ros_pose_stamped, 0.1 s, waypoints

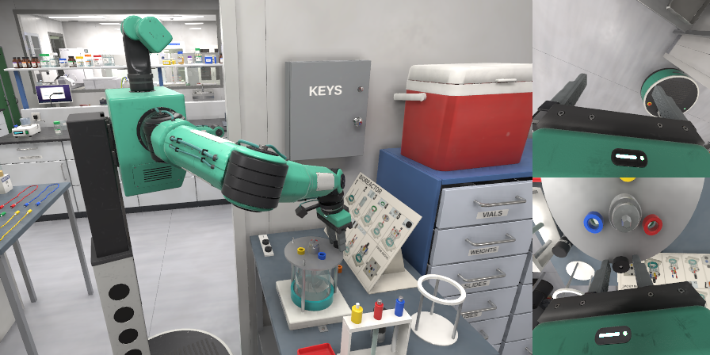R 487 -460 209, 21 -1 -98, 5 100 0, 37. L 482 627 131, 0 0 -100, 0 -100 0, 110. Base. Camera -71 -1137 736, 41 84 -35, 90 -44 -2
right_pose: {position: {x: 0.4867, y: -0.4603, z: 0.2089}, orientation: {x: 0.024, y: 0.994, z: -0.003, w: 0.105}}
right_gripper: {position: 0.0373}
left_pose: {position: {x: 0.4820, y: 0.6268, z: 0.1305}, orientation: {x: 1.000, y: 0.000, z: -0.001, w: 0.001}}
left_gripper: {position: 0.1100}
base: {forward: 0.0000, left: 0.0000, turn_left: 0.000}

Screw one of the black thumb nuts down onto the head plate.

right_pose: {position: {x: 0.4867, y: -0.4603, z: 0.2069}, orientation: {x: 0.024, y: 0.998, z: -0.002, w: 0.061}}
left_pose: {position: {x: 0.4818, y: 0.6268, z: 0.1304}, orientation: {x: 1.000, y: 0.000, z: -0.001, w: 0.000}}
